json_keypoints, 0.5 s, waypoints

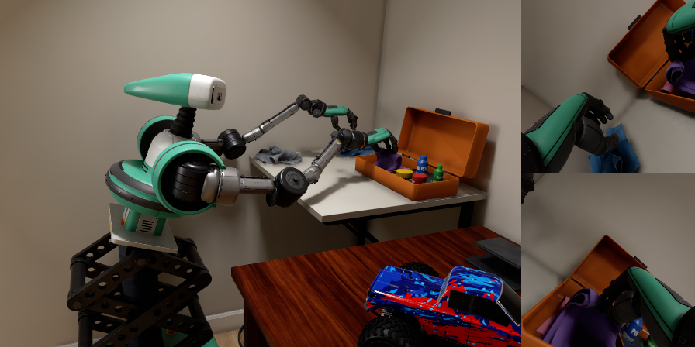R 879 -21 97, 72 -1 -69, 69 3 72, 2, tips 12 33 125, 22 50 125, 3 50 128, -13 47 122, -27 49 109. L 845 211 125, 53 -1 -85, -81 28 -51, 27, tips 15 -25 124, 21 -68 125, 4 -68 125, -13 -69 122, -28 -71 109. Base. Camera -102 -1298 498, 33 89 -31, 94 -35 1
{"right": {"points": [792.4, -20.0, 179.5, 871.8, -21.5, 88.9, 887.0, -20.8, 104.8], "thumb": [12.5, 33.0, 124.7], "index": [22.3, 49.6, 125.3], "middle": [3.4, 50.5, 127.5], "ring": [-12.9, 47.1, 122.1], "little": [-27.1, 48.7, 109.0]}, "left": {"points": [781.5, 212.1, 227.2, 825.8, 218.0, 113.3, 864.4, 204.9, 137.6], "thumb": [15.2, -25.5, 124.1], "index": [21.2, -67.8, 125.1], "middle": [4.2, -68.1, 125.1], "ring": [-12.7, -68.7, 121.6], "little": [-27.8, -71.2, 108.8]}, "base": [0.0, 0.0, 0.000]}

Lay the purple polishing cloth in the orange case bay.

{"right": {"points": [818.1, -21.0, 147.5, 902.2, -22.4, 61.3, 915.3, -21.7, 76.4], "thumb": [16.1, 46.7, 120.7], "index": [20.8, 42.1, 122.3], "middle": [4.3, 43.2, 124.0], "ring": [-12.8, 47.7, 121.9], "little": [-27.0, 48.7, 109.0]}, "left": {"points": [781.5, 212.3, 226.9, 825.8, 218.1, 113.0, 864.4, 205.0, 137.2], "thumb": [15.2, -26.2, 124.0], "index": [21.2, -67.4, 125.1], "middle": [4.2, -68.0, 125.1], "ring": [-12.7, -68.6, 121.7], "little": [-27.7, -71.1, 108.8]}, "base": [-0.1, 0.0, 0.000]}
